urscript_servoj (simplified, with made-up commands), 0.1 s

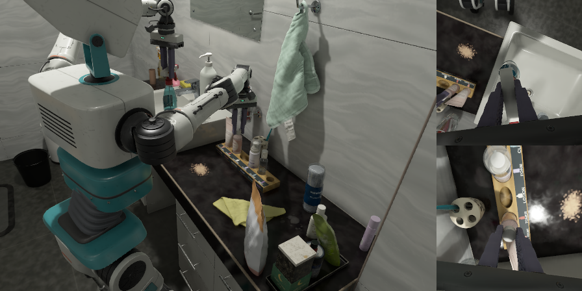R joints 95 -6 -120 24 -61 83 152, 631 -73 134, 0 0 -100, -82 57 0, 25. L joints 135 30 -122 81 -52 92 -128, 488 200 353, -1 0 -100, -19 98 0, 21. Torso joints 380. Base. Camera -342 -742 778, 67 53 -52, 64 -77 3
right: servoj([1.6543, -0.1078, -2.0860, 0.4118, -1.0573, 1.4500, 2.6464])
right: rq_move(206)
left: servoj([2.3610, 0.5280, -2.1294, 1.4204, -0.8991, 1.5981, -2.2408])
left: rq_move(214)
set_torso([0.380])
set_base([0.000, 0.000, 0.0000])

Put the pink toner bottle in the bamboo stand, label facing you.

right: servoj([1.6381, -0.1119, -2.0879, 0.4028, -1.0613, 1.4389, 2.6427])
right: rq_move(180)
left: servoj([2.3620, 0.5281, -2.1291, 1.4209, -0.8989, 1.5986, -2.2404])
left: rq_move(222)
set_base([0.000, 0.000, -0.0001])
